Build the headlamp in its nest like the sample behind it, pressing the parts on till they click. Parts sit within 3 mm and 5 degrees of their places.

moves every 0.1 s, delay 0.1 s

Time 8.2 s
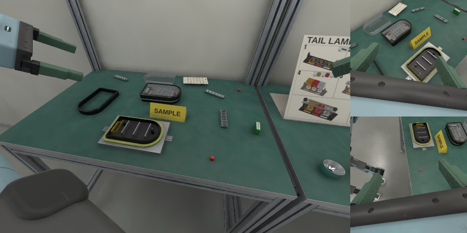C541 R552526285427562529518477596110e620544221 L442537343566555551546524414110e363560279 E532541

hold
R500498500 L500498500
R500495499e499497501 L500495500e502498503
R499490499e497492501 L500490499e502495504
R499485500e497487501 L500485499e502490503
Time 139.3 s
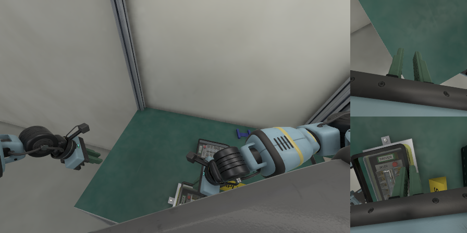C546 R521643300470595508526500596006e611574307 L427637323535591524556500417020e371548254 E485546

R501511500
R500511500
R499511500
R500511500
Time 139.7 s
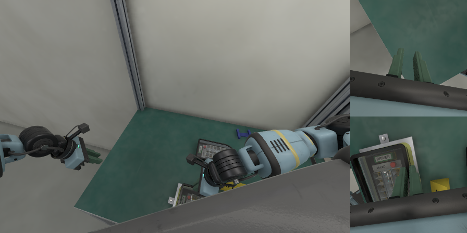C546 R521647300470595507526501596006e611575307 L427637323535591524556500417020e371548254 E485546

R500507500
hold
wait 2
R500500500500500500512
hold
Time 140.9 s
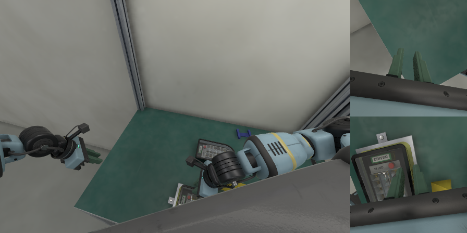C546 R521650300470595507526501596018e611577306 L427637323535591524556500417020e371548254 E485546

R502482490499500497500e497491506
R504489480498500494540
R506497474498500493540
R506502474499500493540
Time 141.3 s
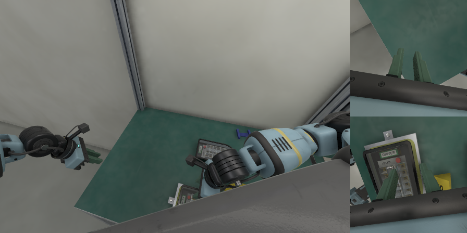C546 R523643295476597505526501596058e609575308 L427637323535591524556500417020e371548254 E485546

R505504478499500494527
R503504485499500496500
R501503492
hold
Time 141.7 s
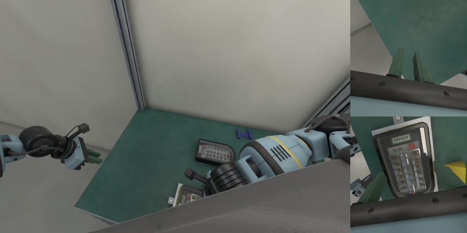C546 R525645286483599504527501596092e605579309 L427637323535591524556500417020e371548254 E485546

R500500500
hold
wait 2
R500507501
R500514501
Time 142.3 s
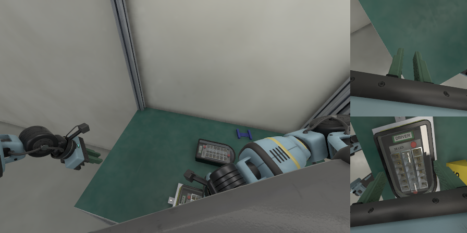C546 R525645286483599504526501596092e605579309 L427637323535591524556500417020e371548254 E485546

R500515500499500499500e497504500
R500513499e496503501
R499512501
R500515500
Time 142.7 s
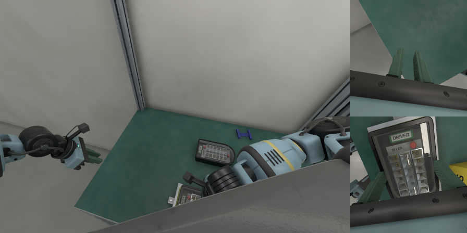C546 R524650286484599504526501596092e604580309 L427637323535591524556500417020e371548255 E485546

hold
hold
R500507500
R500500500
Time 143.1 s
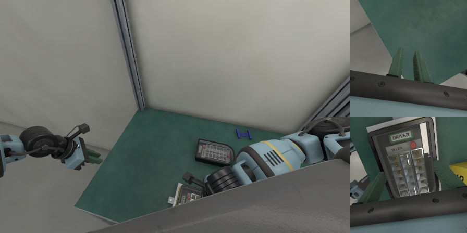C545 R525650287485599504526500596092e604581309 L427638323535591524556500417020e371549255 E485546

R499499500
R499499500
R500499500500500501500
hold
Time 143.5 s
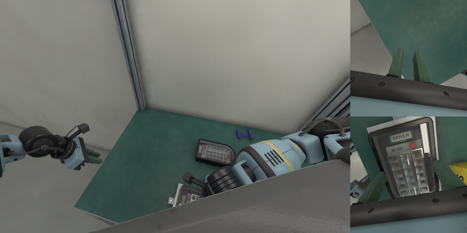C546 R524650286485599503527501596092e604581309 L427637323535591524556500417020e371548254 E485546

hold
R500489500
R498477500
R490473500
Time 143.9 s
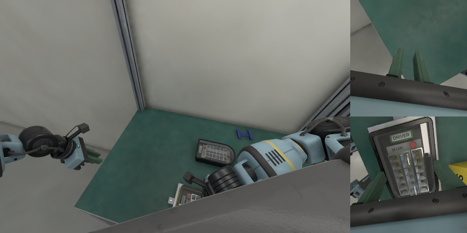C546 R524646286484599504527501596092e605579309 L427637323535591524556500417020e371548254 E485546

R480474501500500500503e476492517
R473473508
R471472518500500500514
R478477530
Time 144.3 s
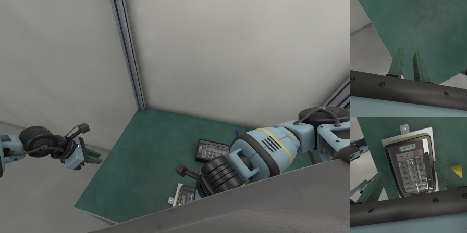C546 R517636288484599504527501596095e597576315 L427637323535591524556500417020e371548254 E485546

R489485539
R504493539
R515499534
R518503524500500500500
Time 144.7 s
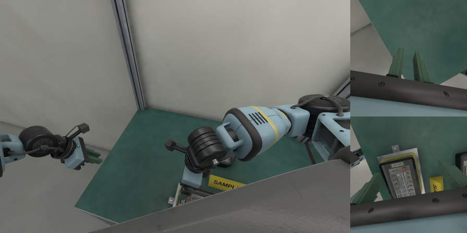C546 R512628303484599504527501596109e595569318 L427637323535591524556500417020e371548254 E485546

R515503515
R508502506
hold
hold
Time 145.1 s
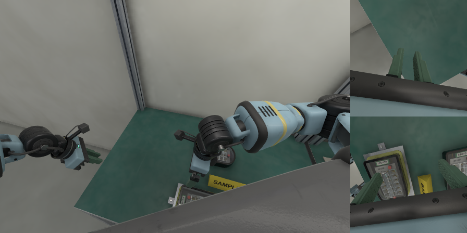C546 R518629310484599503527501596109e603567315 L427637323535591524556500417020e371548254 E485546

hold
R501500500
hold
R500500500
hold
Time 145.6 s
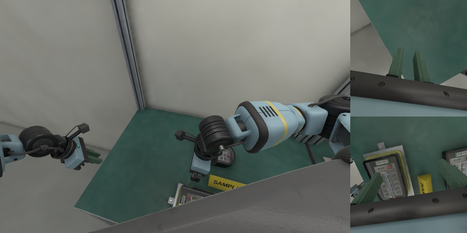C546 R518629310484599503527501596109e603567315 L427637323535591524556500417020e371548254 E485546

hold
hold
hold
hold
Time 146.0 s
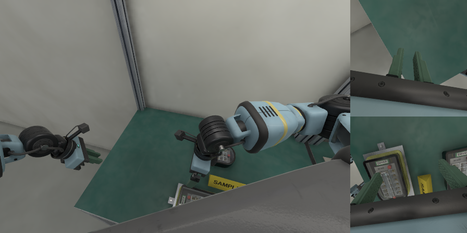C546 R518629310484599504527501596109e603567315 L427637323535591524556500417020e371548254 E485546

hold
hold
hold
hold
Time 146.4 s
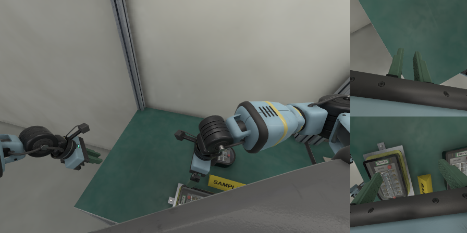C546 R518629310484599504527501596109e603567315 L427637323535591524556500417020e371548254 E485546

done
